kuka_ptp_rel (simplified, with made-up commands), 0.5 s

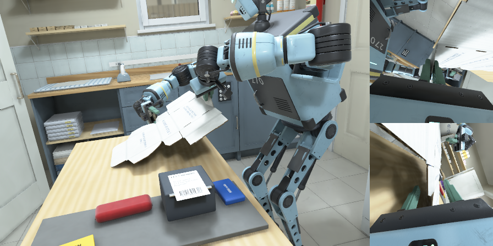R joints 102 31 -101 53 4 74 -11, 598 -107 886, -13 99 -5, 21 8 97, 60. L joints 135 50 -106 96 148 -71 125, 476 148 1012, -30 -70 -65, 94 -11 -31, 8. Torso joints 381. Base. Camera 890 986 1220, -34 -89 -31, -92 38 -9

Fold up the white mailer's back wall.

R: PTP_REL {A1 -3.36, A2 -2.28, A3 3.69, A4 0.67, A5 2.66, A6 -3.30, A7 -3.75}
R: GRIP(13.1)
L: GRIP(0.0)
